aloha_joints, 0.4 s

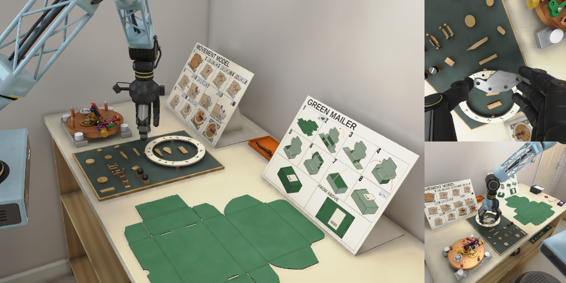R joints 2 39 49 114 -41 46 -1, 535 351 104, 0 1 -100, 30 95 1, 81, tips 0 -53 176, 30 52 178, 0 52 178, -30 47 178. Torso joints 524. Base. Camera 290 -1028 804, 29 83 -47, 95 -31 5
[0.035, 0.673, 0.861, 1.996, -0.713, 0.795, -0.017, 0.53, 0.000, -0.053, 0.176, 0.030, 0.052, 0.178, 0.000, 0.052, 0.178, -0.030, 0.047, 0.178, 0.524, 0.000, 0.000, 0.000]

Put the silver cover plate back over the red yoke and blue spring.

[-0.182, 0.697, 0.818, 1.922, -0.685, 0.810, 0.190, 0.43, 0.000, -0.046, 0.176, 0.030, 0.046, 0.178, 0.000, 0.047, 0.178, -0.030, 0.047, 0.178, 0.524, 0.000, 0.000, 0.000]
